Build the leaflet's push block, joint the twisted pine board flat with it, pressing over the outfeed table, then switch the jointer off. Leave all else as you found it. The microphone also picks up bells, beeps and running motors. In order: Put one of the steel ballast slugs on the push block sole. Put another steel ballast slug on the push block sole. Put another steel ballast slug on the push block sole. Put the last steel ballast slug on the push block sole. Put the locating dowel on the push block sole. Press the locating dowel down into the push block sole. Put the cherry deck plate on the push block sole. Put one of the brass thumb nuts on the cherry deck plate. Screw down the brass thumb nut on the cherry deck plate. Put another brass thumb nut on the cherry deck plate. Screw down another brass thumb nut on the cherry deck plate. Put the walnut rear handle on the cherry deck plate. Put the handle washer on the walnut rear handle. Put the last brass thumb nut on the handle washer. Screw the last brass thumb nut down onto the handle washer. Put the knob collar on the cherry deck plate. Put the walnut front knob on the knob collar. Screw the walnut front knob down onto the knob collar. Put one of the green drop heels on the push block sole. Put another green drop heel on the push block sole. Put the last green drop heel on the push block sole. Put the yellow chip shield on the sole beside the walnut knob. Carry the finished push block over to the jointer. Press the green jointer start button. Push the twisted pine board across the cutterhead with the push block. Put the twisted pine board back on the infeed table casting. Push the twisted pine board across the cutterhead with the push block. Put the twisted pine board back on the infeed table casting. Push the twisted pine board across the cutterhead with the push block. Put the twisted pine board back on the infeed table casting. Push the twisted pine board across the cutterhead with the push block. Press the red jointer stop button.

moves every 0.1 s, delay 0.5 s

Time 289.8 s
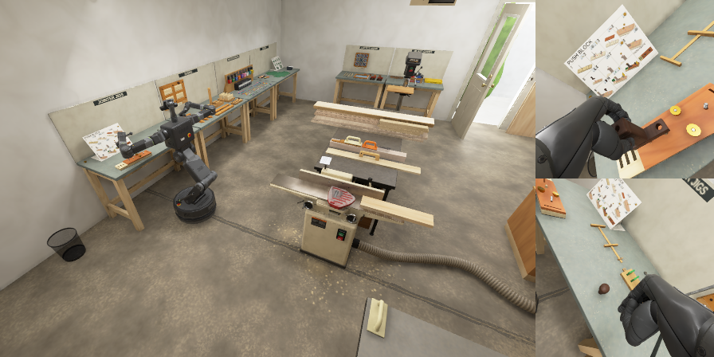C536 R231802975500600500400500497000t521544580i517548625m506544575r490540567l478538560e329764958 L120814812502600500583498444022t514472624i523435625m505434625r490457556l478459551e177773730

hold
L499500501
L499500502499500500500
L499500502498499500500
L499500503498498501500
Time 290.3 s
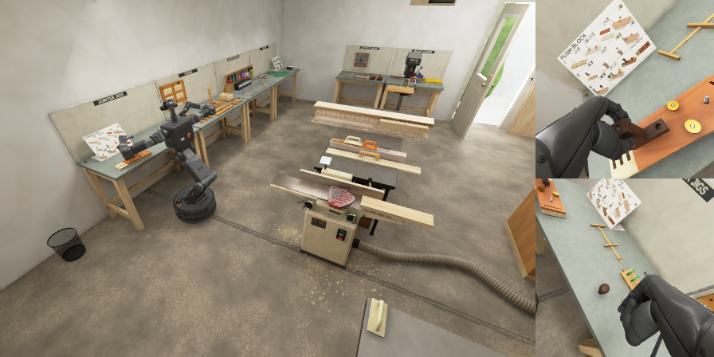C536 R231802975500600500400500497000t521544580i517548625m506544575r490540567l478538560e329764958 L120822812502600500583499444022t514472624i523435625m505434625r490457556l478459551e177774729

L499501503498498501500
L499503503
L499505502t504472490
L499505502
L499504501
L499504501
L499505501
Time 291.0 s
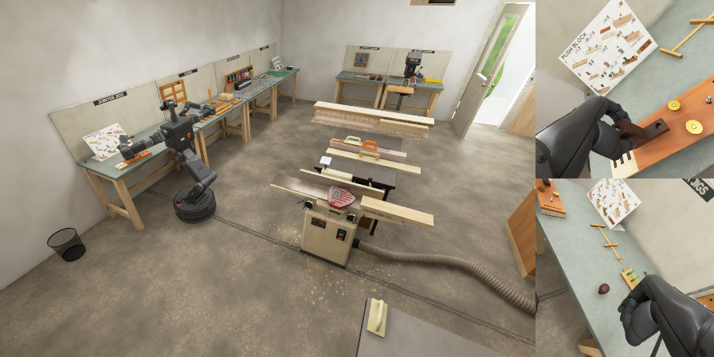C536 R231802975500600500400500497000t521544580i517548625m506544575r490540567l478538560e329764958 L120822813501600498584498445022t514472624i523435625m505435625r490457556l478459551e176775730

L499505502
L499505502e499497500
L500505501
L499504501
hold
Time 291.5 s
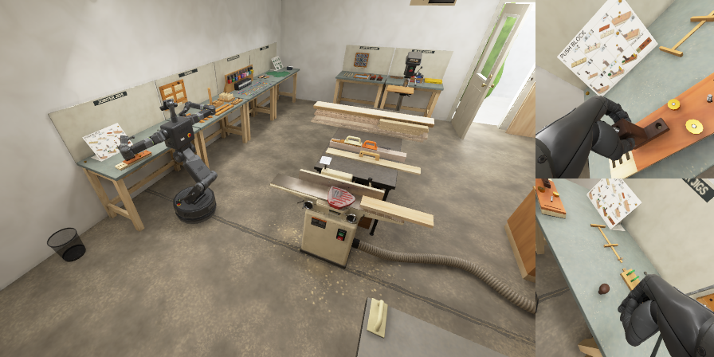C536 R231802975500600500400500497000t521544580i517548625m506544575r490540567l478538560e329764958 L120824813501600498584498446022t514472624i523435625m505435625r490457556l478458551e176776731

hold
L499500500
hold
L499500501500500500500
hold
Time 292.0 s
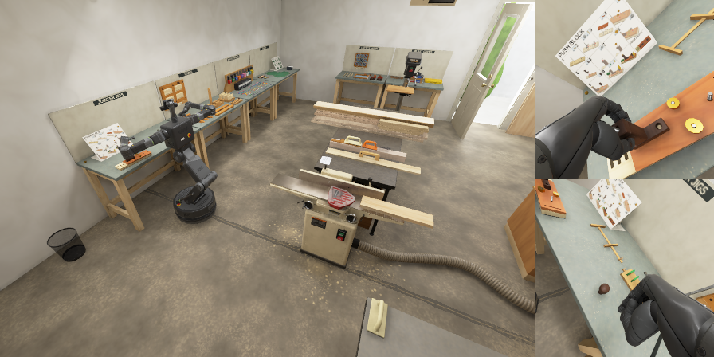C536 R231802975500600500400500497000t521544580i517548625m506544575r490540567l478538560e329764958 L120826813500600498584498446022t514473624i523436625m505435625r490457556l478458551e176775731

L499500500
hold
hold
hold
hold
hold
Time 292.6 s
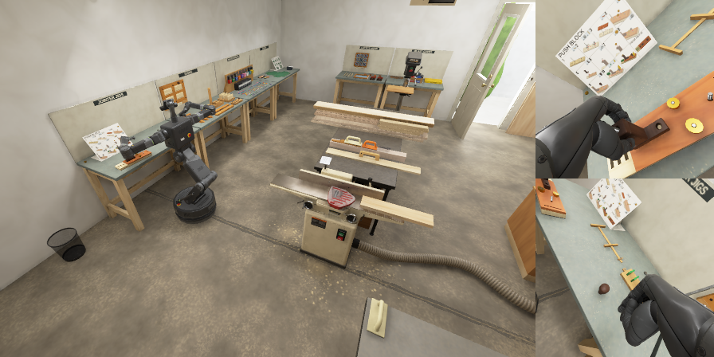C536 R231802975500600500400500497000t521544580i517548625m506544575r490540567l478538560e329764958 L120826813500600498584499445022t514472624i523436625m505435625r490457556l478458551e176775731

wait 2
Lt503477492i499511496m500509496
Lt501491498i500504499m500504499
Lt500501500i500499500m500499500
Lt500501500m500499500
Lt500501500i500498500m500498500
Lt500501500i500498500m500498500
Lt500505500i500495500m500495500r500501501l500500501
Lt500507499i500493500m500493500r500502504l500501503
Lt501505500r500501503l501503504
Lm501497500r500501506l501502505
Ll500501503
L500501501t500499500r500500502l500500502
L500502501r500500502l501500502
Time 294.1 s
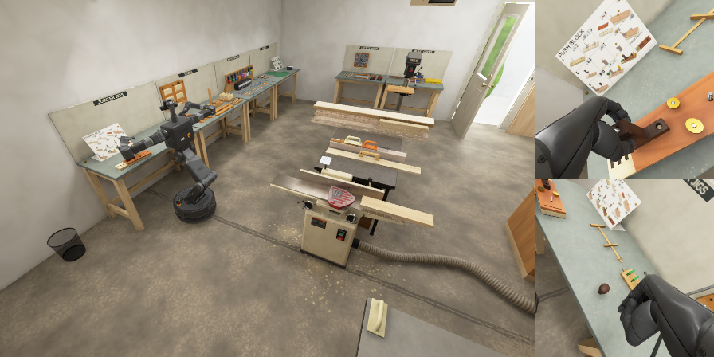C536 R231803975500600500400500497000t521544580i517548625m506544575r490540567l478538560e329764958 L120826813500600498584498446030t514476625i524432625m505431625r490457556l478458551e176775730

L500502501r500500502l501500502
Lr500500503
L499499500r500500503l500500502
L499496500r500500503
L499488500500500499500r500501503
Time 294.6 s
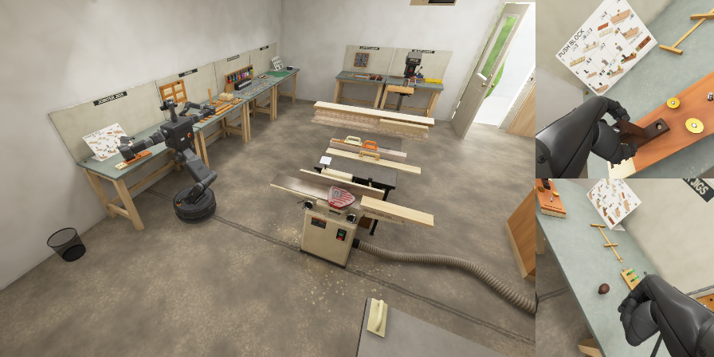C536 R231803975500600500400500497000t521544580i517548625m506544575r490540567l478538560e329764958 L120826813500600498584498446040t515481625i524426625m506426625r490459563l478461556e176775731

L499480500r500501501
L499472500
L500467500r500500499
L500463500
L499463500
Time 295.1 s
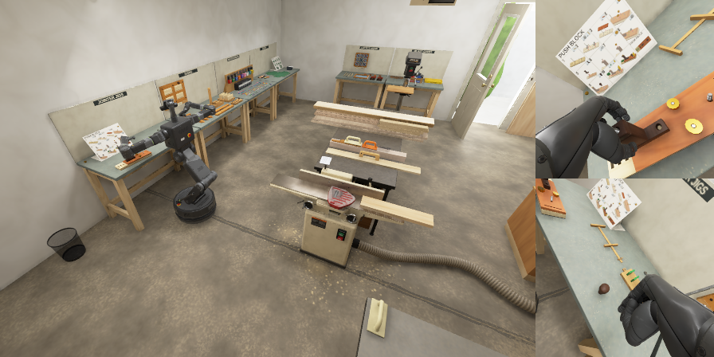C536 R231803975500600500400500497000t521544580i517548625m506544575r490540567l478538560e329764958 L120825813500600497584498446040t515481624i524426625m506426625r490459566l478461559e176775731

L499468500
L499477499
L503488491500503500500
L508496481500507500500
L515501466501512500500
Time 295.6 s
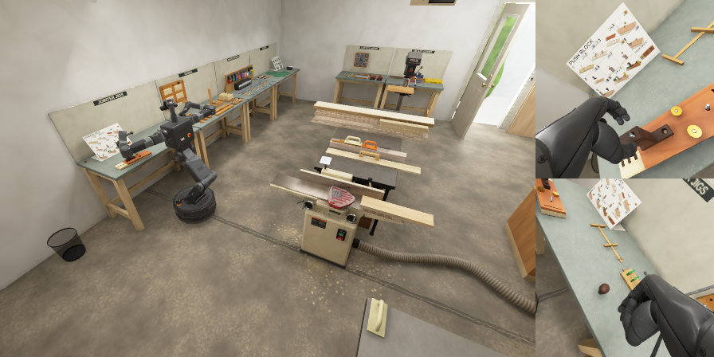C536 R231803975500600500400500497000t521544580i517548625m506544575r490540567l478538560e329764958 L120810813501600498584498446040t515481624i524426625m506426625r490460566l479461559e175773731

L520503456501517500500
L523503451501519500500
L522502453501518500500
L518502460501515500500
L513502470501512499500e529495490
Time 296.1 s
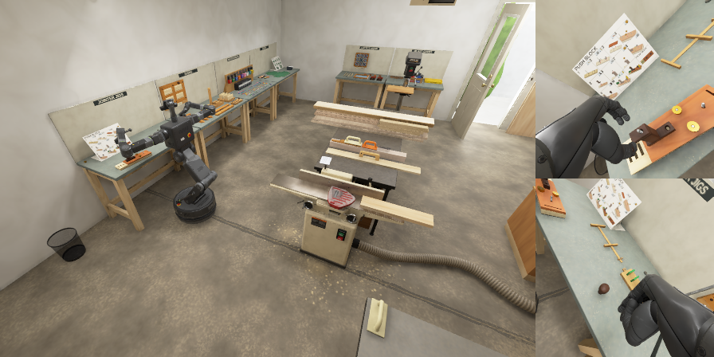C536 R231803975500600499400500497000t521544580i517548625m506544575r490540567l478538560e329764958 L122802808501600497580498440040t515481624i524426625m506426625r490460566l479461559e177771729

L507501484
L501500495
hold
L499500500500500500500
hold
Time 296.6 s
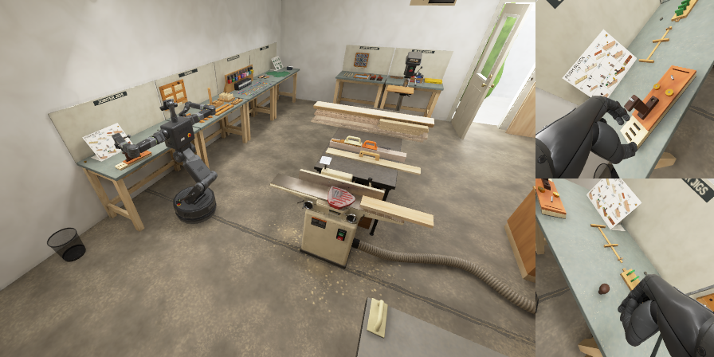C536 R231802974500600500400500497000t521544580i517548625m506544575r490540567l478538560e329764958 L132803786500600499560500420040t515481624i524426625m506426625r490460566l479461559e201763716

hold
B502502500
B508509500
B518520500
L494502499 B527530500
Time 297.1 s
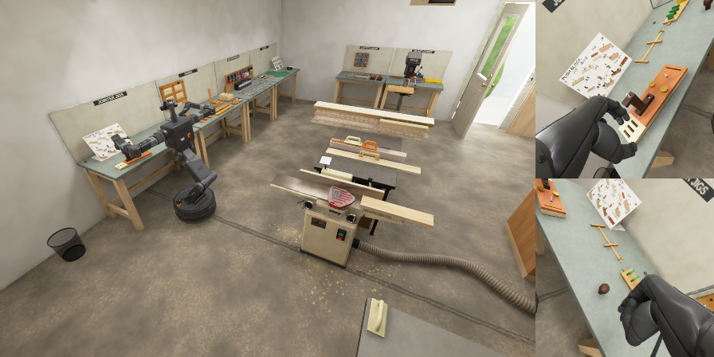C536 R231803975500600500400500497000t521544580i517548625m506544575r490540567l478538560e329764958 L133803783500600500557500418040t515481624i524426625m506426625r490460566l479461559e205763715

B534538499
B539543499
B540544499
B539542500
B535538500
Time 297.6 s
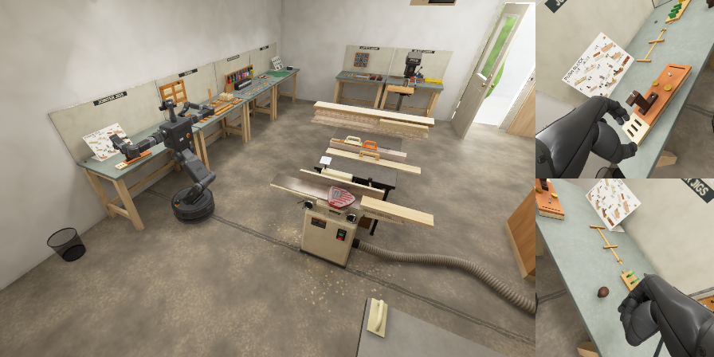C536 R226803973499600499400499497000t521544580i517548625m506544575r490540567l478538560e323764956 L128802781499600500557500418040t515481624i524426625m506426625r490460566l479461559e200763713

B527531500
B519521500
B509510500
hold
hold
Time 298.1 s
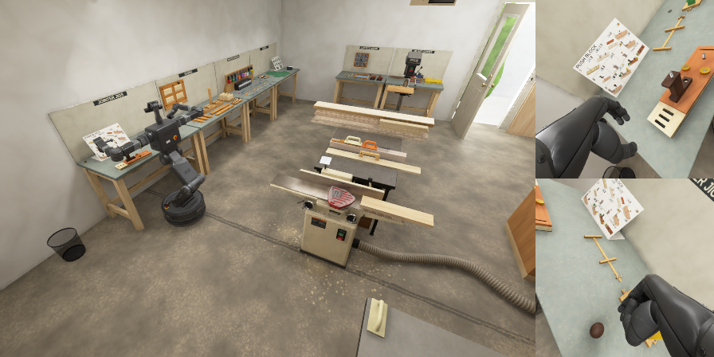C536 R195802961500600500400500497000t521544580i517548625m506544575r490540567l478538560e296764945 L097804769500600500557500418040t515481624i524426625m506426625r490460566l479461559e172763702

hold
hold
hold
hold
hold
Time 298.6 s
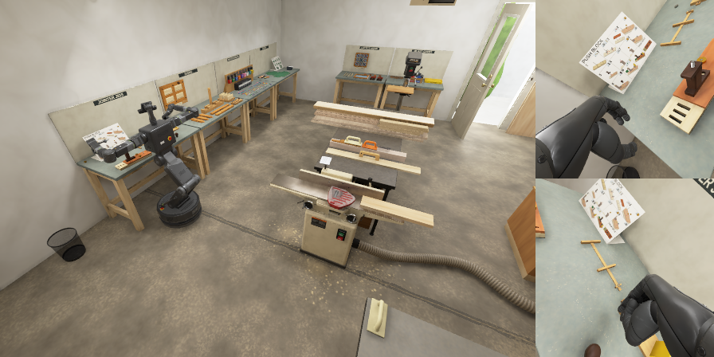C536 R186803957500600500400500497000t521544580i517548625m506544575r490540567l478538560e284764940 L088803766500600500557500418040t515481624i524426625m506426625r490460566l479461559e160763697

hold
hold
Rt499500504i499504501
Rt498496523i498521504
Rt496476541i497541503
